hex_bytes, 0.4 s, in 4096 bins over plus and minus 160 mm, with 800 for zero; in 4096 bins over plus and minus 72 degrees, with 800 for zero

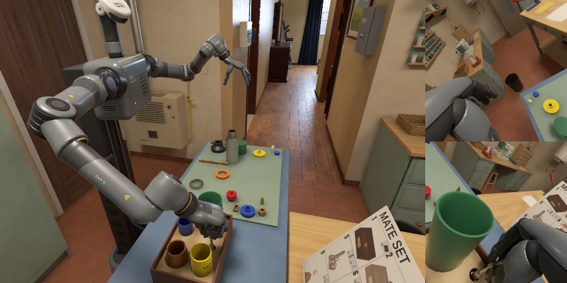R -25 539 470, -1 100 4, 99 0 13, 7, tips 17 32 123, 24 57 124, 6 56 125, -13 40 62. L 114 286 1219, 0 100 0, -99 0 11, 96, tips 17 13 122, 29 -106 123, 6 -107 125, -18 -107 121. Base. Camera 663, -2 46 89, 100 4 0

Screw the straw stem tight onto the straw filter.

7FE82B8037FE8029E1FFF8058147F27F37EC7F18007F17FB7FF8007E9800800800800800800000800800800800800800800800800800800800800800800
